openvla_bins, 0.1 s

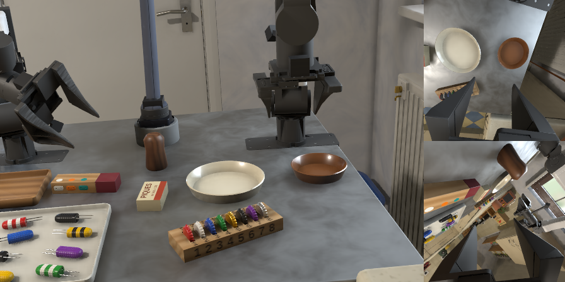R -244 -23 975, 87 37 -34, 49 -75 45, 75. L 136 -54 886, 8 91 40, 100 -7 -2, 75. Camera 434, -7 -93 -37

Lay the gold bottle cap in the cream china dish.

128 128 128 128 128 128 255 116 130 128 118 128 124 255
